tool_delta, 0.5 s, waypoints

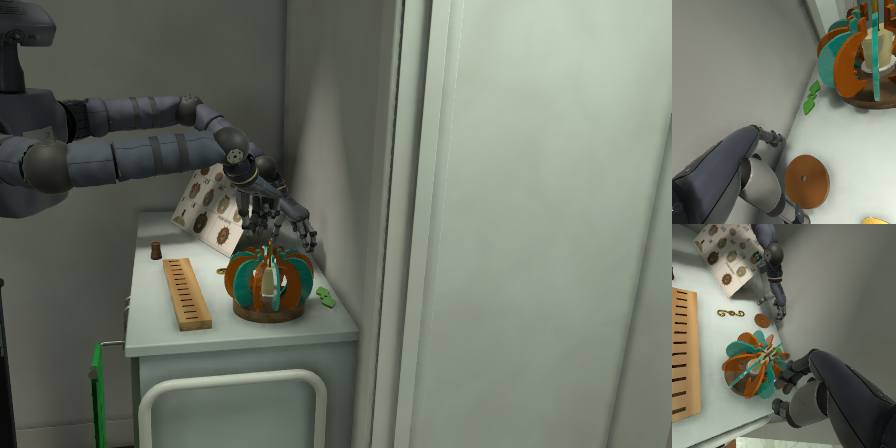R -156 410 1309, 0 100 0, 44 0 90, 12, tips 15 33 124, 24 61 126, 6 60 125, -10 41 66, -21 39 60. L -96 567 1697, 0 100 0, -88 0 47, 96, tips 15 12 123, 24 -105 125, 6 -107 125, -10 -40 66, -22 -39 59. Base. Camera 1592, 1 28 96, 100 -5 0

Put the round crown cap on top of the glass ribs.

R499499500500500500501t500500500i500500500m500499500r500500499l500500500 L498501562500500498500t500499500i500498499m500500500r500500500l500500500 B500500500
